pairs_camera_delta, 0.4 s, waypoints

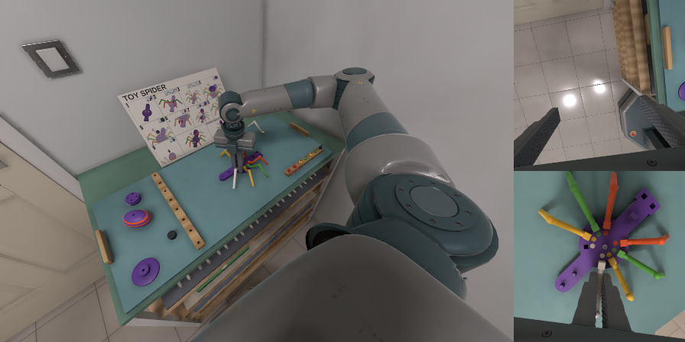R -72 -10 707, 0 65 76, 98 14 -12, 8. L -573 235 259, 0 65 76, 78 -48 41, 128. Base. Head -39 49. Camera 1385, 0 -65 -76

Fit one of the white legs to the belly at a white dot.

R: position x=-1 y=+6 z=+6 rotation rx=-0.5 ry=-0.4 rz=+0.3 grip=-8 | L: position x=+0 y=+0 z=+0 | base forward=+0 left=+0 turn_left=+0.0 | head pan=+0.1 tilt=+0.0
